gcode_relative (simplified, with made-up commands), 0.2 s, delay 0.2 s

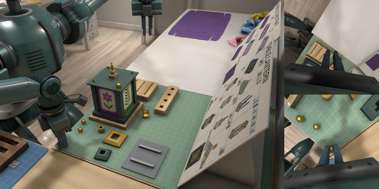R 299 -199 14, 0 0 -100, 86 -51 0, 14. L 381 283 201, 0 0 -100, 91 42 0, 11. Base. Camera 761 -589 563, -35 74 -57, 91 41 -3

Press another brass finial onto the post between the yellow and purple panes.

T1 G91 G1 X5.5 Y21.6 Z45.2 A0.0 B0.0 C0.0 S6.7
